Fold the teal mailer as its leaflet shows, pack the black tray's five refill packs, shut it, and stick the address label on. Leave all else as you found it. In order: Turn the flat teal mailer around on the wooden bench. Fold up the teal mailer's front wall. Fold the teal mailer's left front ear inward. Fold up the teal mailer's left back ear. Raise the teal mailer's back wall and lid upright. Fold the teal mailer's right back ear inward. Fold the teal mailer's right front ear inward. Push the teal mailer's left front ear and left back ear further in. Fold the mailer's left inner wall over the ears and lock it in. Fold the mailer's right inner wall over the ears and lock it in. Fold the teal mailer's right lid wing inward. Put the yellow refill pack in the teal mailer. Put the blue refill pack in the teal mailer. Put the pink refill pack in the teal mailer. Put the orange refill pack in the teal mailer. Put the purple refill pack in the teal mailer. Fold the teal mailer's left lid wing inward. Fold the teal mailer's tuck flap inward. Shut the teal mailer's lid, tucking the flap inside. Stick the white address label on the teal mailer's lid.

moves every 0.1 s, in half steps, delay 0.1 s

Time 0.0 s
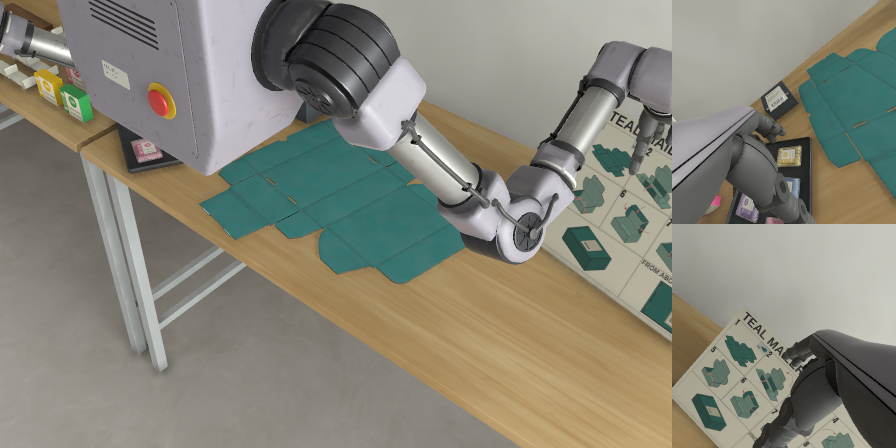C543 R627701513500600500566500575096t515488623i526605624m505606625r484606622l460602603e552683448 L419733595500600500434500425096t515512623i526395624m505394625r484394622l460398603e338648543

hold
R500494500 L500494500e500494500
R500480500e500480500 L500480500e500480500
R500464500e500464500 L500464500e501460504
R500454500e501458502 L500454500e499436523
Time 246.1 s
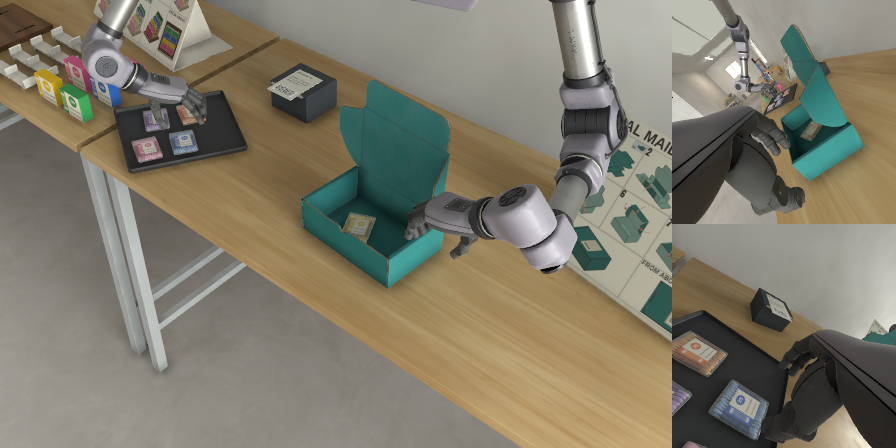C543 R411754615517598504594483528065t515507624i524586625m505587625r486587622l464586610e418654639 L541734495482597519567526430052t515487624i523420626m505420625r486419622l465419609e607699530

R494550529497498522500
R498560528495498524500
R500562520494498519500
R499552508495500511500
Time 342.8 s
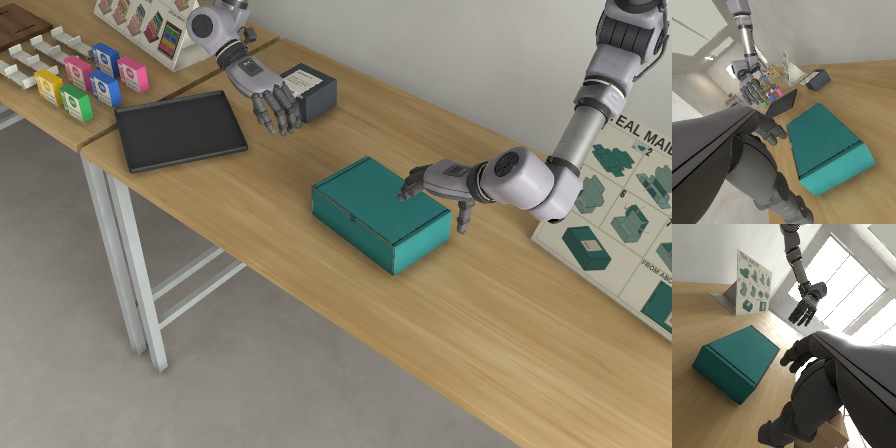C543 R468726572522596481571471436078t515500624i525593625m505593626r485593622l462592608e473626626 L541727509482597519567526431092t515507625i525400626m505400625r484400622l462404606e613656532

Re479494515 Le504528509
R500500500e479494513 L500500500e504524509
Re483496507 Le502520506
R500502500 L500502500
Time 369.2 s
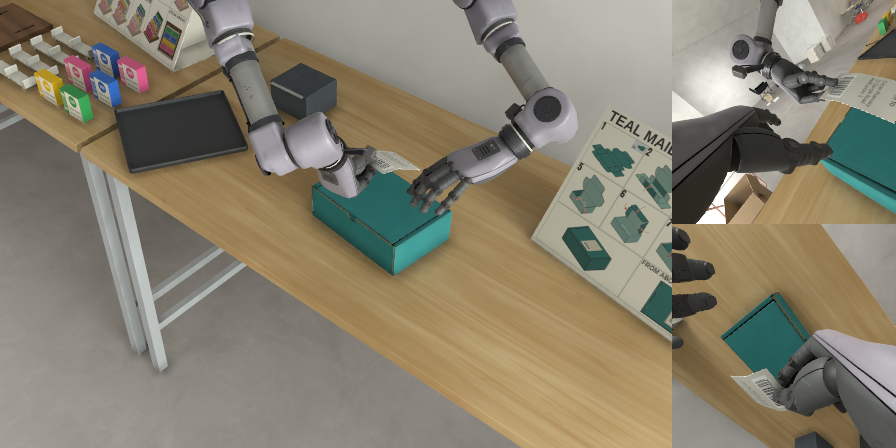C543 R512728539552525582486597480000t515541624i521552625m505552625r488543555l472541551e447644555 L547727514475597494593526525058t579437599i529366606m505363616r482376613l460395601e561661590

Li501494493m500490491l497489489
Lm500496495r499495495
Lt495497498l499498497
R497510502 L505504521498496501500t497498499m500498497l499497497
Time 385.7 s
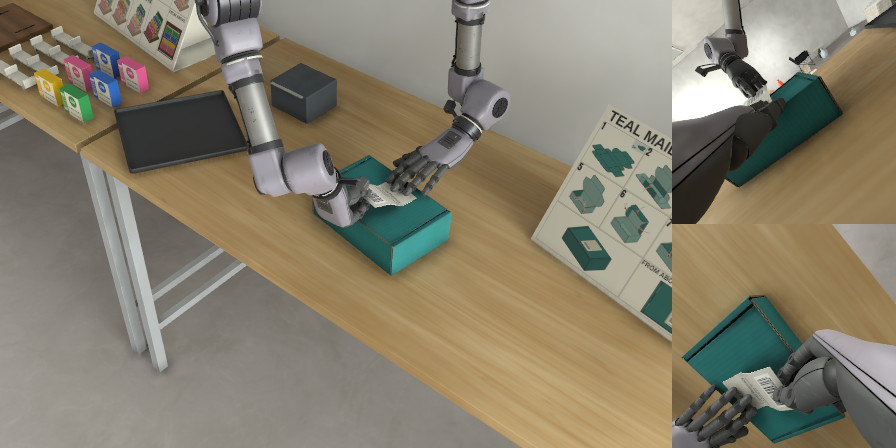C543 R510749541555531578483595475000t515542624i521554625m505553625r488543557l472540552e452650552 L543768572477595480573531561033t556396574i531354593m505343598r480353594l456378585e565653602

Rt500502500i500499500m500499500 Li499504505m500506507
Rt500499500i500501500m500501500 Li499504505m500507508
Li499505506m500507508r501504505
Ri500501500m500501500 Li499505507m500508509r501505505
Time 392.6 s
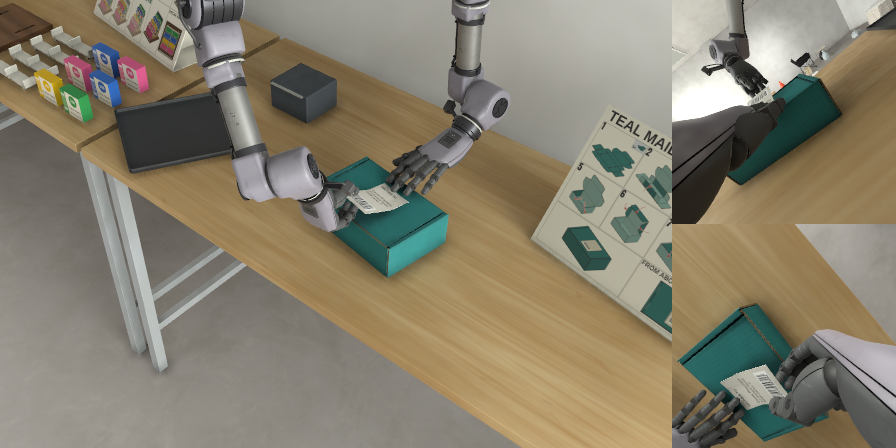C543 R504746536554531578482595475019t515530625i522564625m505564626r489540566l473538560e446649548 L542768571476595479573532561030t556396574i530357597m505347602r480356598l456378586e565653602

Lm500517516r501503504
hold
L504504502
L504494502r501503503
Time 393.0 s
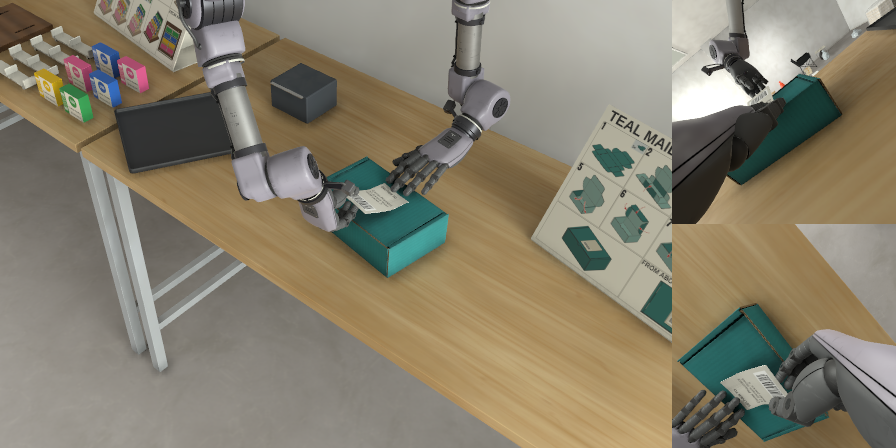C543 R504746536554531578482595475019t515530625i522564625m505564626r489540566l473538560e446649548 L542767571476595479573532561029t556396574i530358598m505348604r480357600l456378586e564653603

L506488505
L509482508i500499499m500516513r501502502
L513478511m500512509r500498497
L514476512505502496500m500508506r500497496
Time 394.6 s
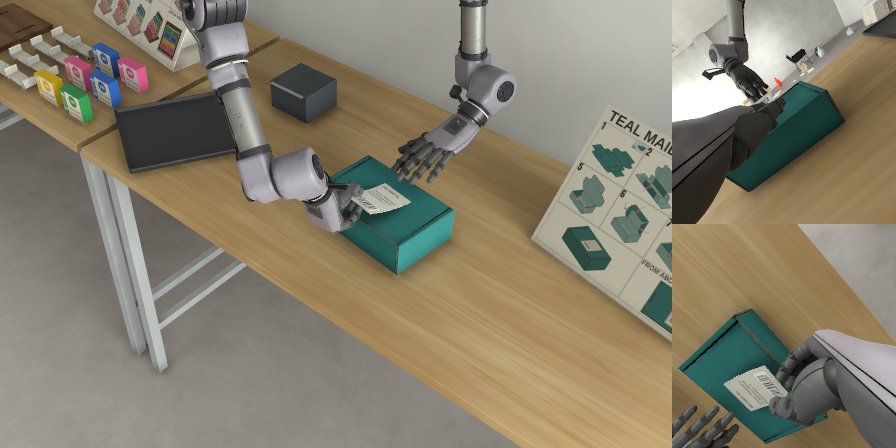C543 R507746535554531578482595474019t515530625i522563625m505564626r489540566l473538560e447650548 L545761574479596483574528561030t556396574i530357597m505347602r480355598l456378586e564646610

R515500504
R513500508
R511500512
R509500516
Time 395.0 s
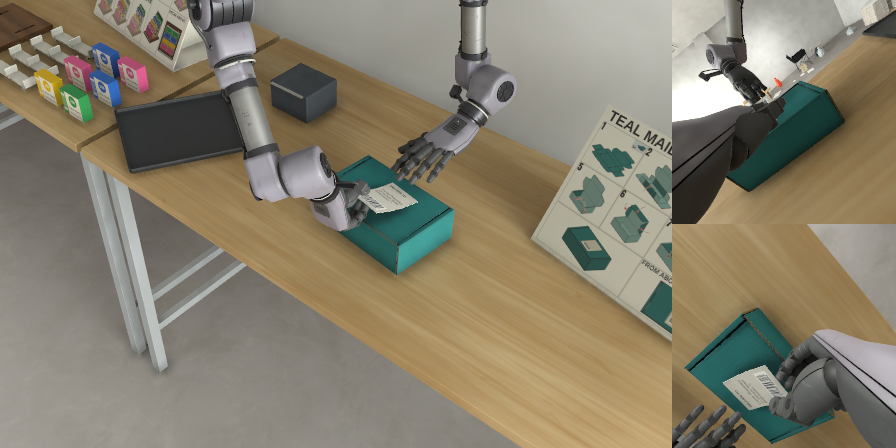C543 R510746536554531578482595475019t515530625i522563625m505564626r489540566l473538560e450650550 L545761574479596483574528561030t556396574i530357597m505347602r480355598l456378586e564646610

R506500515
hold
R502500503
hold
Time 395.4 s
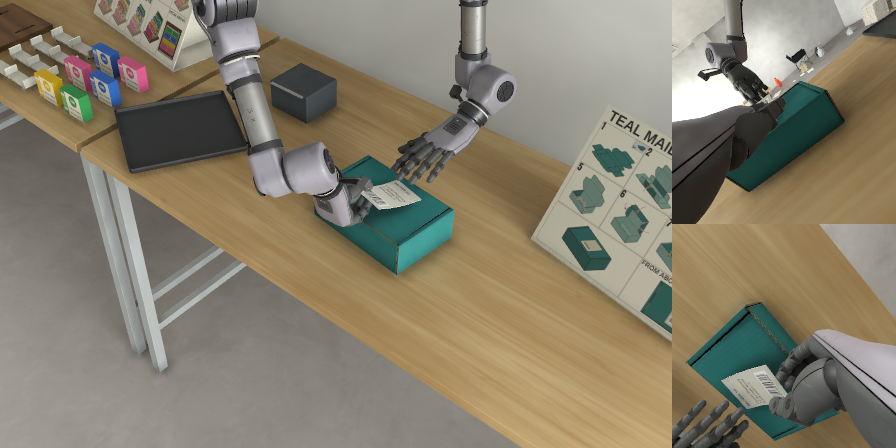C543 R511746538554531578482595475019t515530625i522563625m505564626r489540566l473538560e451650552 L545761574479596483574528561030t556396574i530357597m505347602r480355598l456378586e564646610

R500500500
Ri500501501
hold
hold
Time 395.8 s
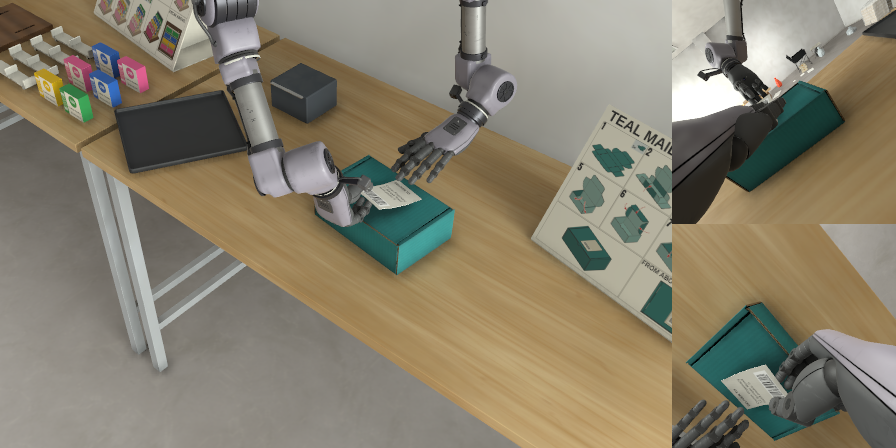C543 R511746538554531578482595475019t515530625i522565626m505564626r489540566l473538560e451650552 L545761574479596483574528561030t556396574i530357597m505347602r480355598l456378586e564646610

hold
Rt500501500i500499500m500499500
R501498502500498503500t500497500i500502499m500503500
R501496502t500494500i501507499m500506500
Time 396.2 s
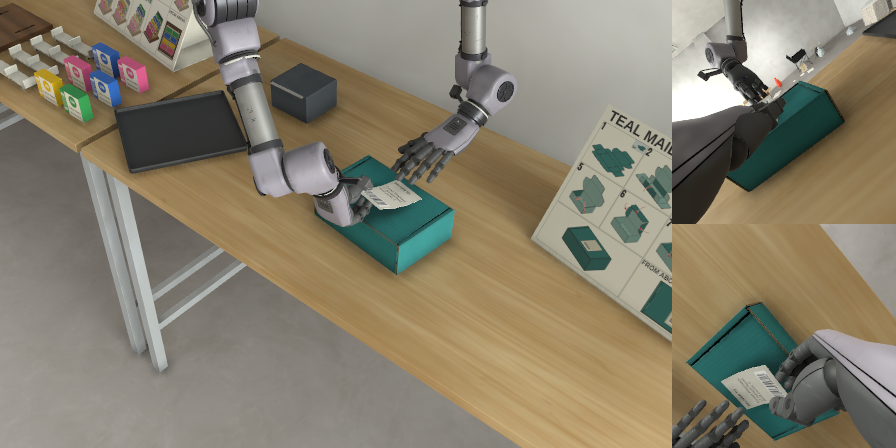C543 R510746539554532578481595474020t515530625i522564626m505564626r489540566l473538560e451650552 L545761574479596483574528561030t556396574i530357597m505347602r480355598l456378586e564646610

R502496503500496503500t500490500i501512499m500509500
R501496504501494504500t500489500i501515499m500510500
R502494503501496504500t500489500i502516499m500511500
R501494502501496504500i501512499
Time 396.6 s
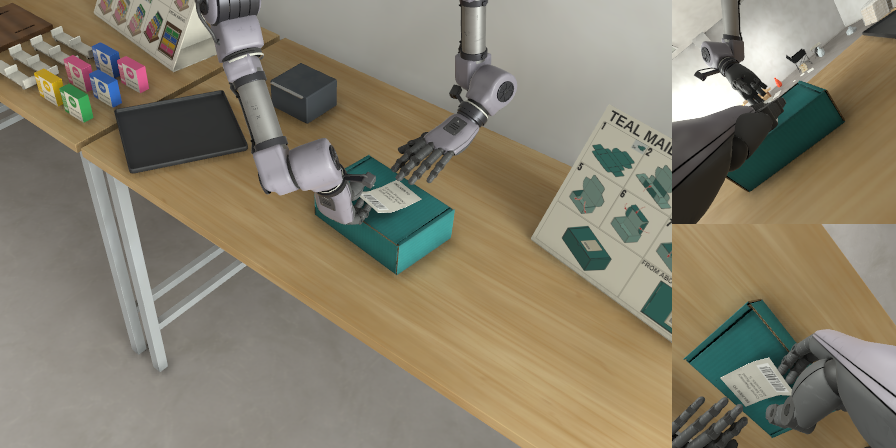C543 R511745539550533580480594474047t515517625i524581624m505577626r489540566l473538560e452649553 L545761574479596483574528561030t556396574i530357597m505347602r480355598l456378586e564646610

R501496502501496504500i500504500
R502496503501494504500i500496501m500502499
R502496503501494504500i499494501
R502496503501496504500
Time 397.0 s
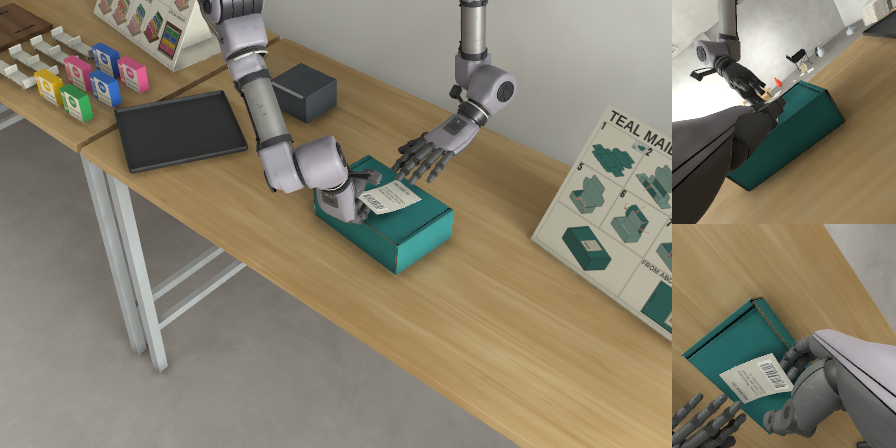C543 R511744540546535582477594473053t515513625i524582625m505581625r489540566l473538560e454650554 L545761574479596483574528561030t556396574i530357597m505347602r480355598l456378586e564646610

R502496503501496504500i500497501
R504496505501496504500m500499501
R502498503501498504500
Ri500499500
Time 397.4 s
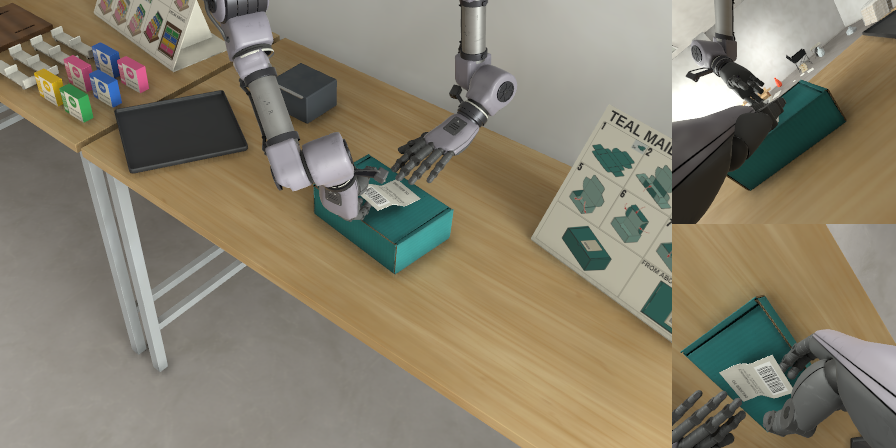C543 R511743541543536583475593473052t515513625i523580626m505580626r489540566l473538560e456649555 L545761574479596483574528561030t556396574i530357597m505347602r480355598l456378586e564646610

hold
hold
hold
R501494502
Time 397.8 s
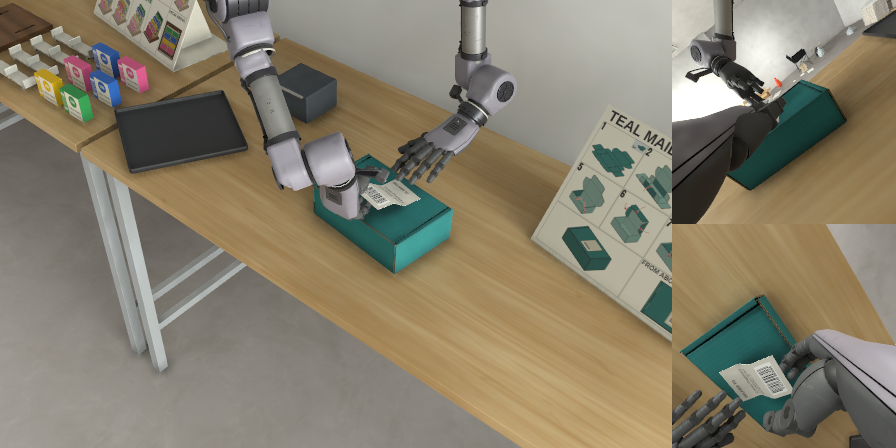C543 R511743541543536583475593473052t515513625i523580626m505580626r489540566l473538560e456650555 L545761574479596483574528561030t556396574i530357597m505347602r480355598l456378586e564646610

R503488500
R504486502
R501486502
R501488502i500500499
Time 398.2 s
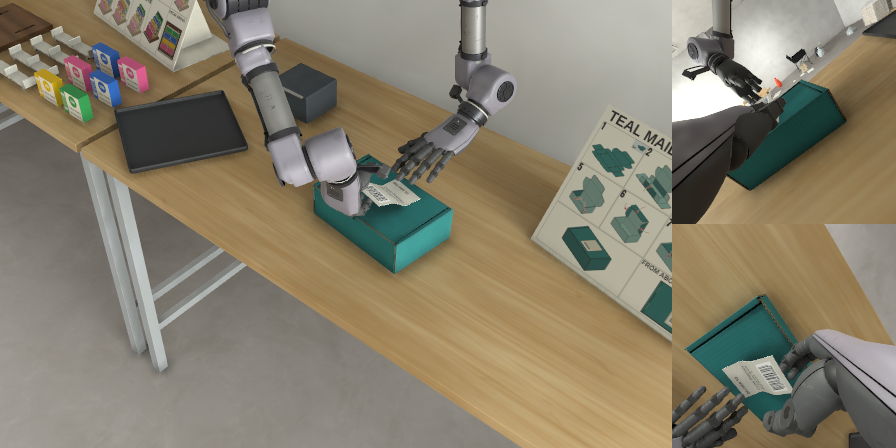C543 R512740541543536583475593473052t515513625i523580626m505580626r489540566l473538560e456648556 L545761574479596483574528561030t556396574i530357597m505347602r480355598l456378586e564646610

R500490500
R500490500
R500492500i500501500
R500496500
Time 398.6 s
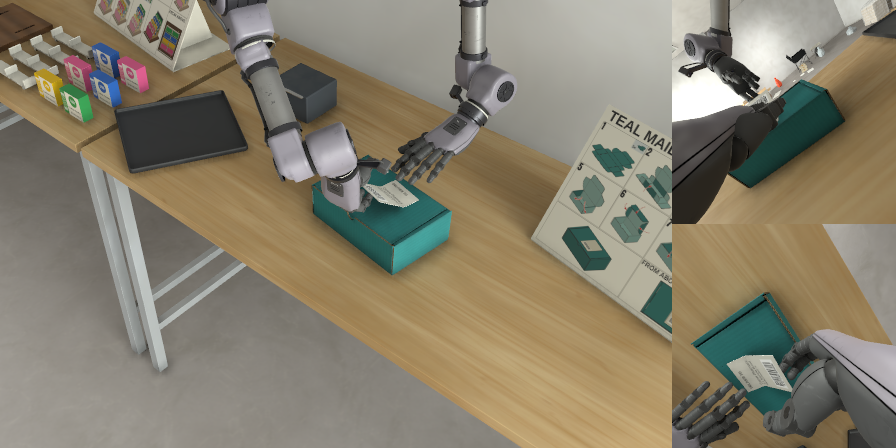C543 R512738541543536583475593473052t515513625i524580625m505580626r489540566l473538560e456647557 L545761574479596483574528561030t556396574i530357597m505347602r480355598l456378586e564646610

hold
hold
hold
hold
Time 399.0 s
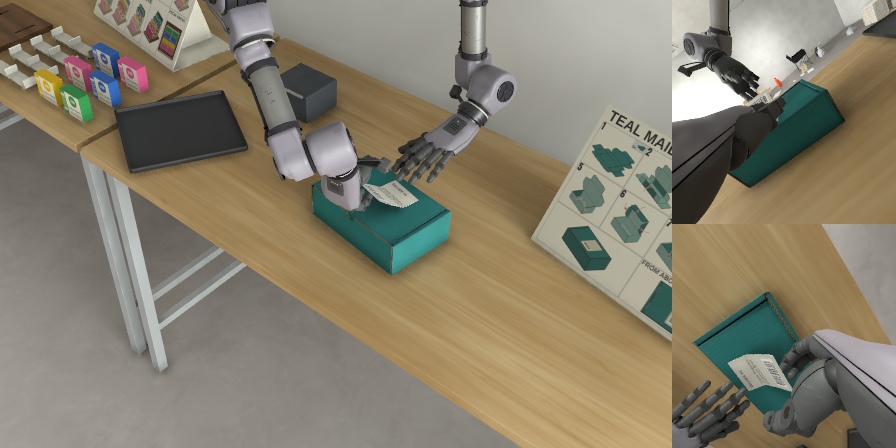C543 R512738541543535583475593473052t515513625i524580625m505580626r489540566l473538560e456647557 L545761574479596483574528561030t556396574i530357597m505347602r480355598l456378586e564646610

L483502520500498500500
L466502538
Ri500500501 L458502548
L460504544
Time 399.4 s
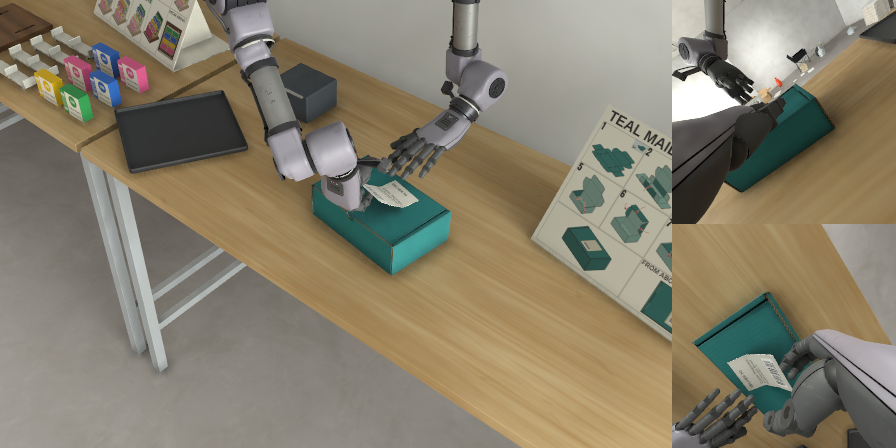C543 R512738541543535583475593473052t515513625i524581626m505580626r489540566l473538560e456647557 L538761581479596482574528562030t556396574i530357597m505347602r480355598l456378586e561645610

L462508543500498500500
L466514538
L479522523
L492526506
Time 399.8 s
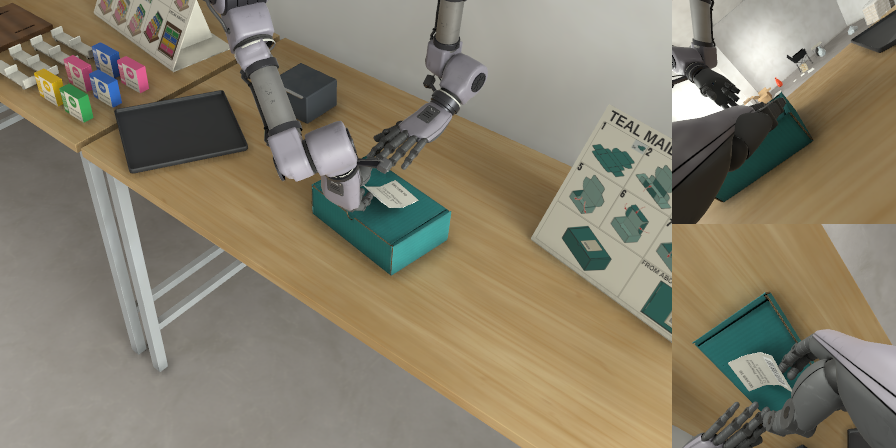C543 R512738541543536583475593473052t515513625i524581626m505580626r489540566l473538560e456647557 L532765588479596482573528562030t556396574i530357597m505347602r480355598l456378586e559647607

L500524500
Ri500500499 L500520500
Lr500499499
L500508500m500503504r500500499
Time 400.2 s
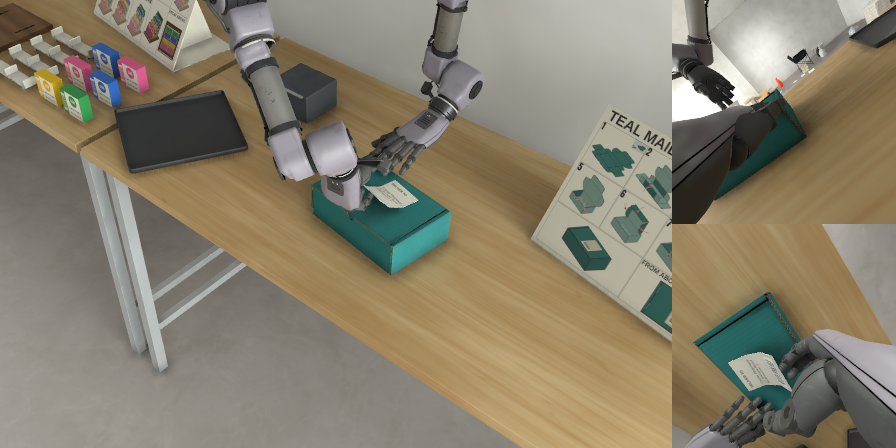C543 R512738541543535583475593473052t515513625i523580625m505580626r489540566l473538560e456647557 L532768588478596481573529562032t556396574i531355595m505344599r480353595l456378586e561651603

hold
Li500503503m500504505r500502502
R499500498499500498500t500501500m500498500 Li500503504
R499504498498504497500t500505500m500494500 Lm500504505r500502502
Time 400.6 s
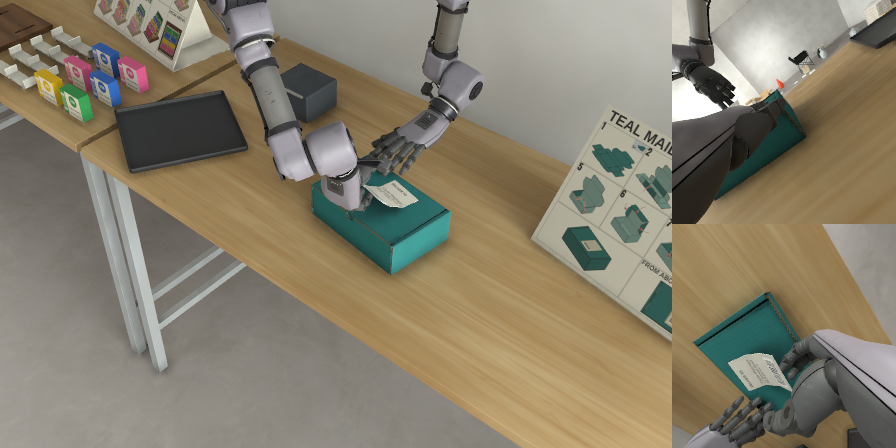C543 R512738541543535583475593473052t515513625i524580625m505580626r489540566l473538560e455647557 L532768588477595480572530562031t556396574i530356595m505344599r480354597l456378586e561652603

R497508500495508496500 Li500503504m500505505r500501500
R498510501492514496500t500505500m500494500 Lr500502502
R497510502491520494500t500505500m500494500 Lm500505506r500501500
R497508502494520495500t500505500m500499500 Lr500502501
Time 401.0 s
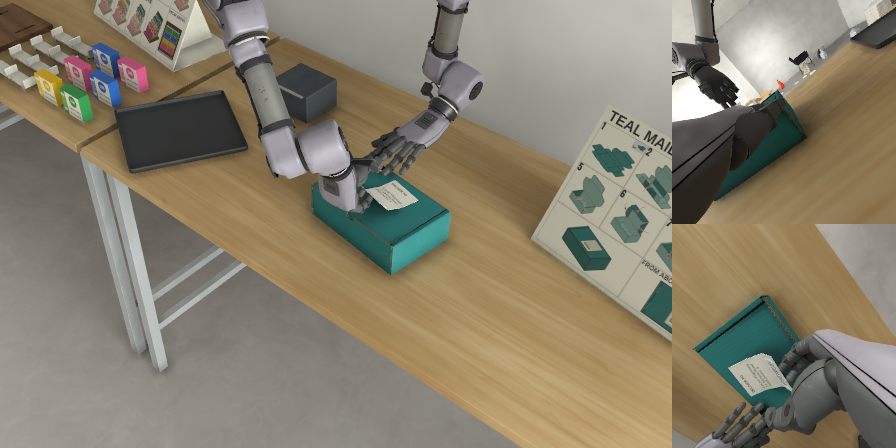C543 R512741542554538575475593471040t515520625i524580625m505571626r489540566l473538560e453644558 L532767588477595480572530562031t556396574i530356596m505345600r480355597l456378586e561652603

R498504501495520496500t500505500 Li500503503m500505506r500501499
R498502501496520498500t500505500 Lr500501499
R497502502496520498500t500505500 Li500503502r500500498
R498504504497520500500t500505500 Lr500498495
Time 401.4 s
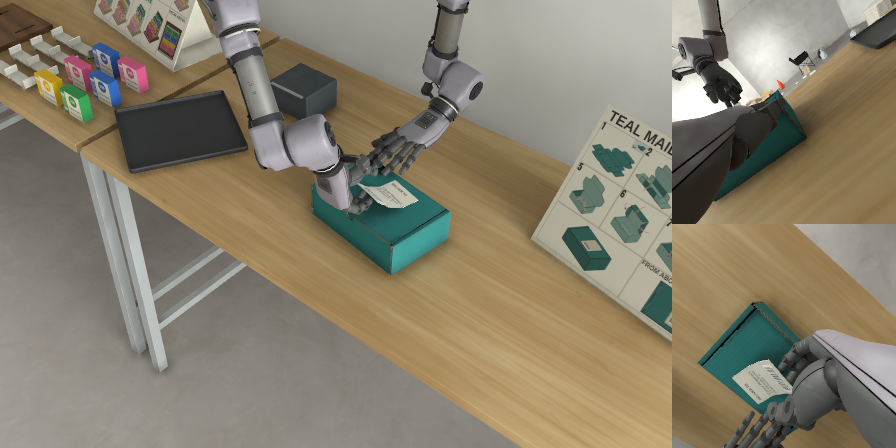C543 R512741542565539565473592472035t515526625i524580625m505573626r489540566l473538560e450641560 L532767588477595480572531562030t556396574i530357596m505345601r480355597l456378586e561652603

R500506503498522501500t500505500 Lm500506506r500497494
R498506501498524501500t500505500 Li500503503r500497494
R497506502498524501500t500505500 Lm500507507r500501501
R498506504498524501500t500505500 L501506502504500495500m500507508
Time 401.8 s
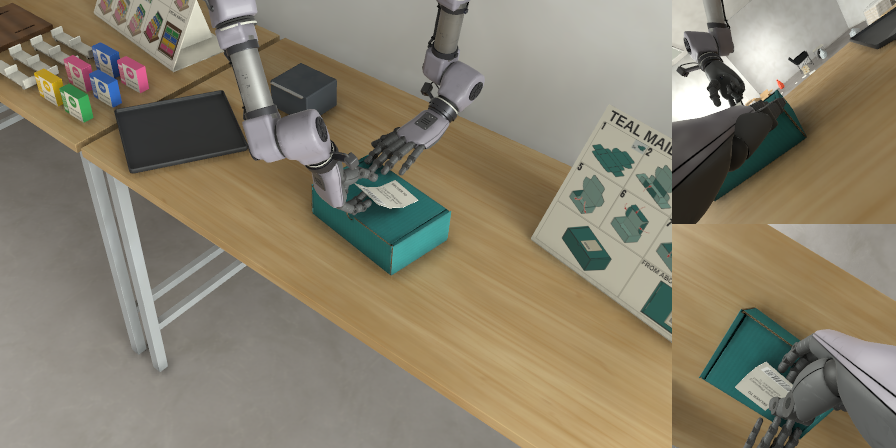C543 R512743541575540552468592476029t515532625i524580625m505573626r489540566l473538560e450638562 L532768588477595480572530562031t556396574i530356595m505345600r480353593l456378586e561652603

R500506503501522502500t500505500 Lr500502504
R497506502501522502500t500505500 Lr500502504
R498506501498522501500t500505499 Lm500508509r500501503
R498506501498514501500t500505499 Li499503504m500509509
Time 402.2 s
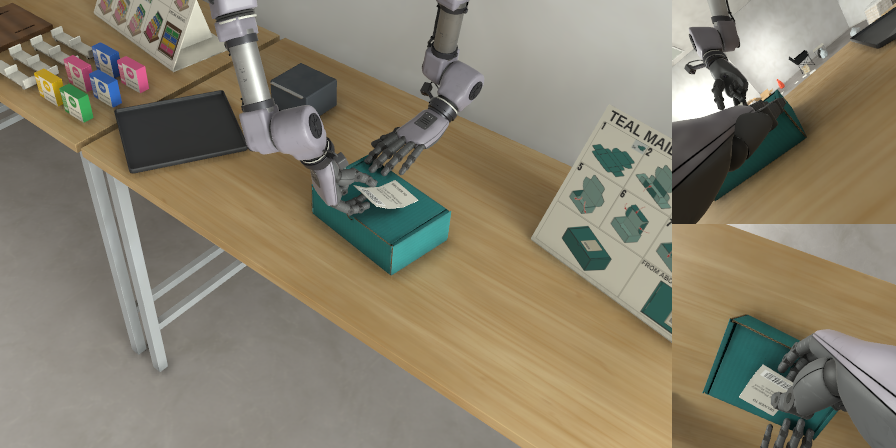C543 R512744542582541539463591482023t515538624i524580625m505573626r489540566l473538560e451636564 L532768588477595480572530562030t556396574i530357596m505345600r480354596l456378586e561652603

R499506498t500504500 Lm500509509r500502502
R499506498 Li499503504r500503503
R499506498500500500500t500503500 Li499504505m500509509r500502502
Rt500503499i500497500m500496499l500500499 L503508500m500509510r500501501
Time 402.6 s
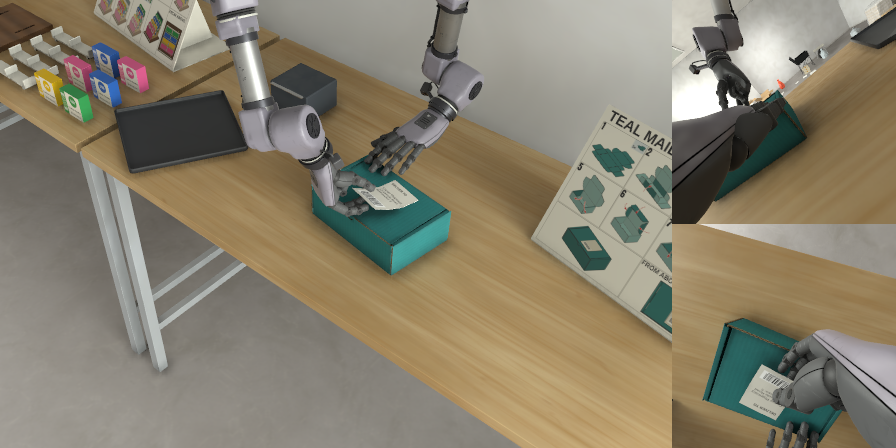C543 R511745541583541539463591482020t515542625i524580625m505573626r489540566l473538560e452637564 L532767588477595480572531562030t556396574i530357597m505346601r480355597l456378586e561652603

Rt500501500i500499501m500498500l500500499 Li500503504
R500500500i500496500m500495500l500499500
Ri500495500m500495500l500500501
Ri500495500m500494500 Li500502503
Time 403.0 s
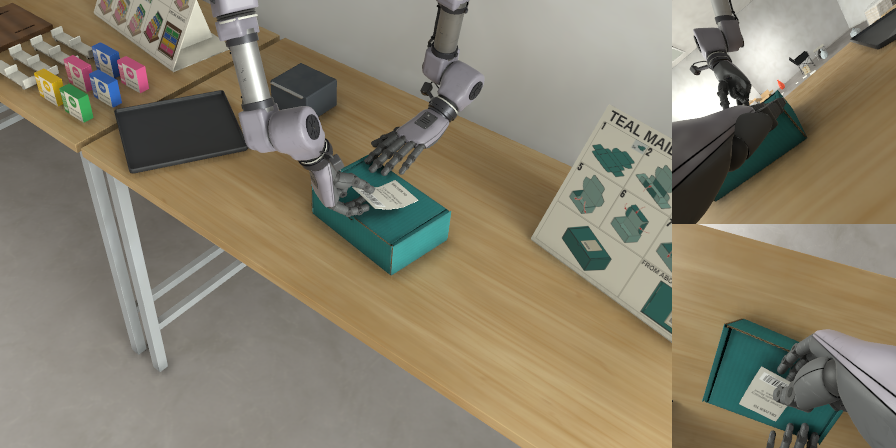C543 R511745541583541539463591482013t515543625i523575625m505567625r489540566l473537560e452637564 L532767588477595480572531562030t556396574i530357597m505346601r480355597l456378586e561652603

Ri500495500m500495500 Li500503503r500502501
Ri500495500m500495500 Li499504504
Rt500499500i500495500m500494500 Lm500510510
Ri500495500m500494500 Li500503503r500502502
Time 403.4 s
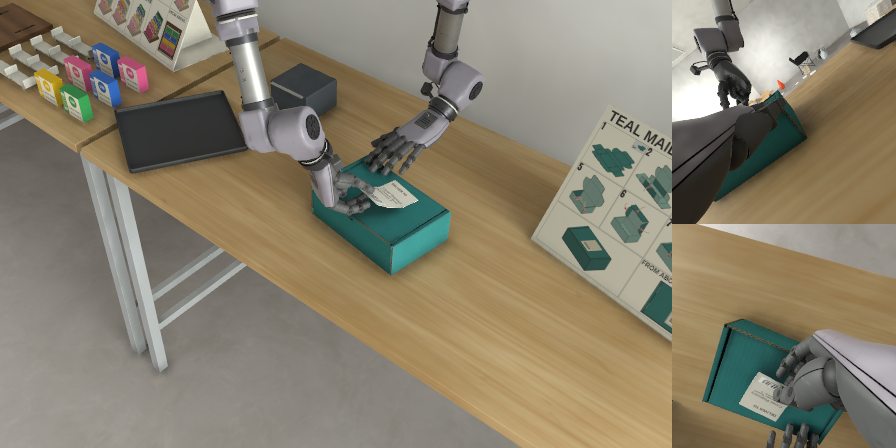C543 R511745541583541539463591482008t515543625i523570625m505561626r489540566l473538560e451637564 L532767588477595480572531562030t556396574i530357597m505346601r480356597l456378586e561652603

Ri500495500m500494500
Ri500495500m500494500 Lr500501502
R500502500i500495500m500494500
R500504500i500495500m500494499 Lr500502503
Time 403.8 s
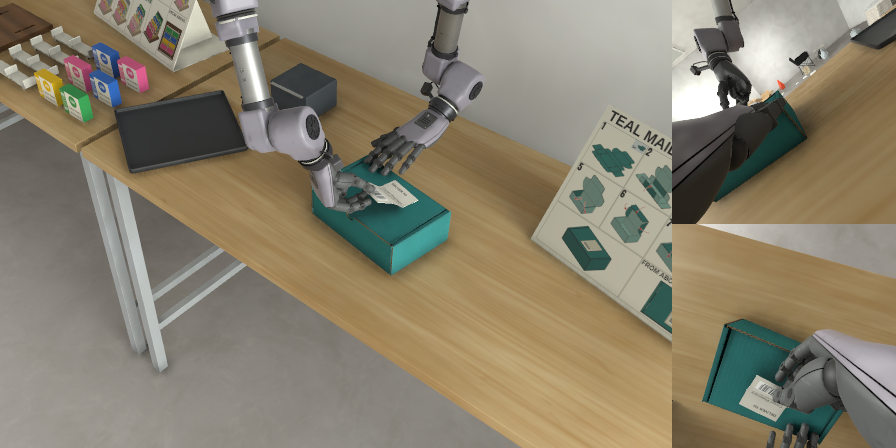C543 R511746541583541539463591482004t515540625i522564625m505555626r489540566l473538560e452637564 L532767588477595480572531562030t556396574i530357597m505346602r480356597l456378586e561652603

Ri500495500 Lr500501502
Ri500495500m500498499 Lm500510510
Ri499495500 Lr500501501
Ri499495500 Lr500500501
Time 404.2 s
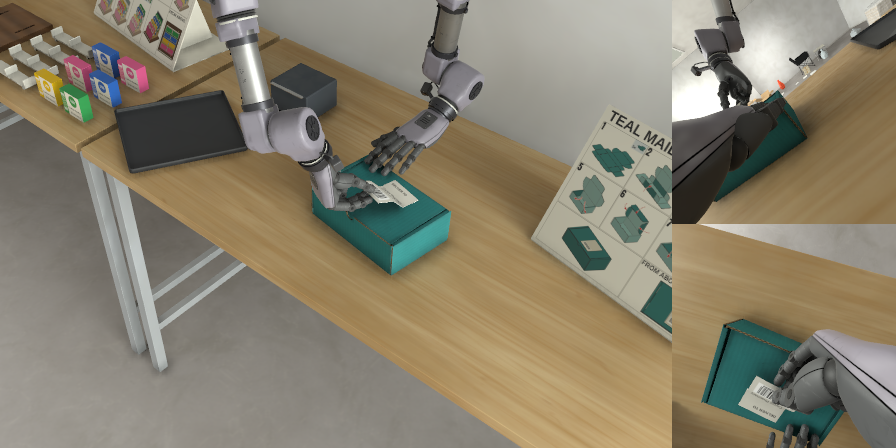C543 R511746541583541539463591482000t515540625i521557626m505554627r489540566l473538560e452637564 L532767588477595479572531562030t556396574i530357597m505346602r480355598l456378586e561652603

Ri499494500
Rt500503499i500498500m500497499 Lr500501501
Rt501508498i500498499m500495498r500500499l500500499 Lr500500499
Rt501511496i500497498m500493497r500500497l500500497 Lr500500499
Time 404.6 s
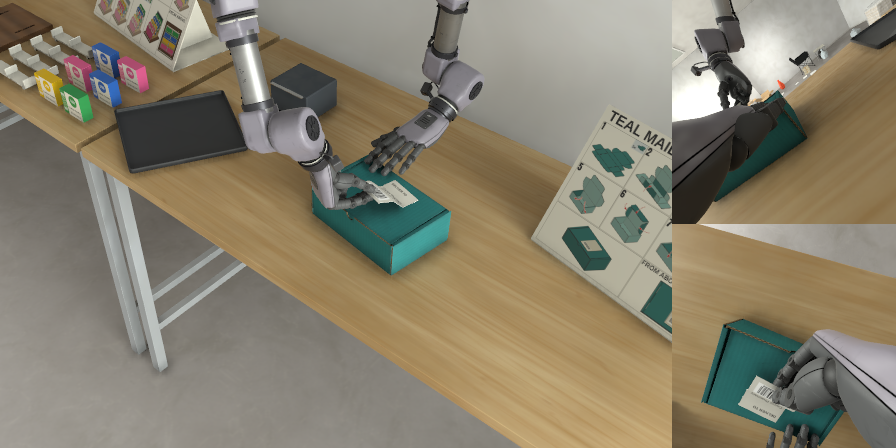C543 R511746541583541539463591482000t515541625i521553625m505554627r489540565l473538559e452637564 L532767588477595480572531562030t556396574i530357597m505346602r480355597l456378586e561652603

Ri500498498 Lr500501501
Rt501510497i500497499r500500497l500500497 Li500502503
Rt501509497r500500497l500500498 Lr500500501
R500494500502500499500i500497499l500500498 Lm500511510
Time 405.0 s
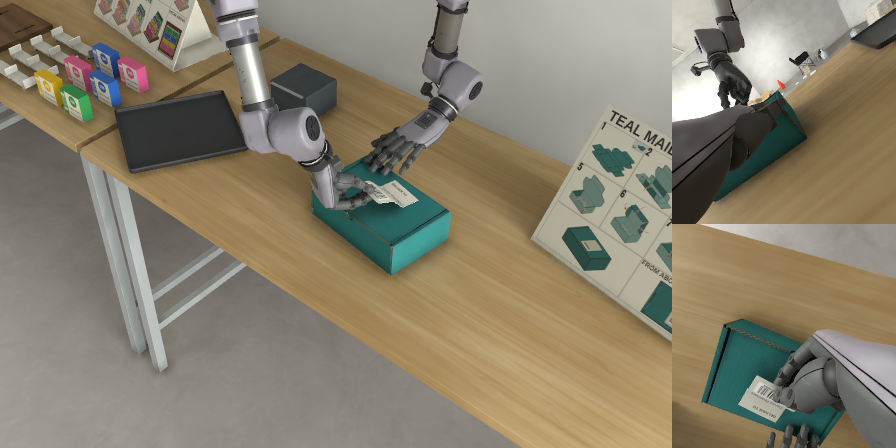C543 R511746541583541539463591482000t515542625i521553625m505553626r489540561l473538556e452637564 L532767588477595480572531562030t556396574i530356597m505346602r480355597l456378586e561652603

R500484500504500495500r500500497l500500498 Li500502502r500501501
R503478500504500492500t501508497i500498499l500500498 Lr500500499
R503478500504500492500r500501498l500501498 Lm500511511
R501482502504498495500i500496499 Lm500512512r500501501
